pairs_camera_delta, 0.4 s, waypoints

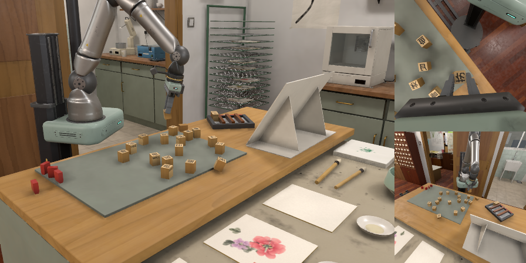R -122 -92 1442, -24 91 34, -23 -39 89, 27. Base. Camera 468, 1 -95 -30

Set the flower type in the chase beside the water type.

position x=+80 y=-18 z=+60 rotation rx=-2.7 ry=-31.6 rz=-9.3 grip=-27 | base forward=+0 left=+0 turn_left=+0.0
